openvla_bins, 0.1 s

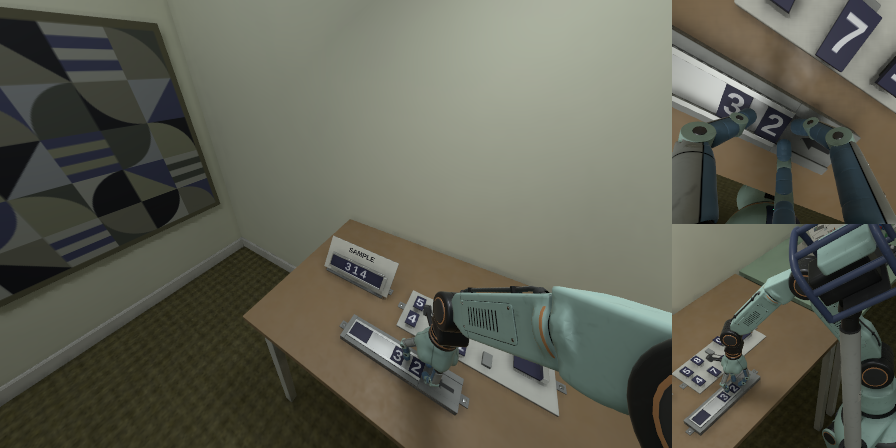R 228 368 579, -2 80 60, 83 35 -43, 36, tips 0 -44 147, 15 9 147, -15 9 147. Base. Camera 676, 0 -81 -59

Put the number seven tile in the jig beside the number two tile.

136 119 131 128 128 128 66 128 128 128 128 128 128 128 128 128 128 128 128
